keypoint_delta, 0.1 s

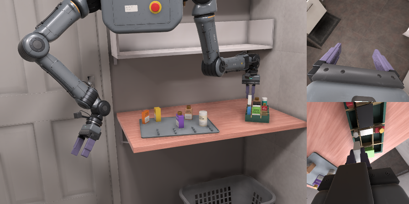R 542 401 1577, -1 100 0, 93 1 -35, 18. L -322 483 1062, -37 74 -56, -62 26 74, 94. Base. Camera 536, -1 25 97, 100 4 0

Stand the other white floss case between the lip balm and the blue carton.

R500506500504500498496500502 B500500500
